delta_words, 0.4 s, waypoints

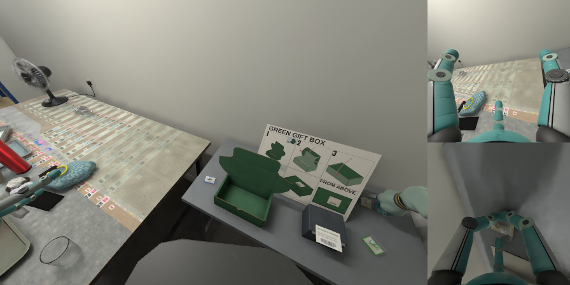R 716 657 334, 27 88 38, -85 40 -33, 37, tips 0 -8 147, 8 5 147, -54 31 146. L -454 308 231, 11 7 99, 98 -15 -10, 142, tips 0 82 147, 71 -41 147, -71 -41 147. Base. Head 6 41. Camera 679, 0 66 75, 100 0 0

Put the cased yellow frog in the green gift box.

R down 4 away 1 tipaway 0 close 1t500501500i500500500m500500500 L near 1 B500500500
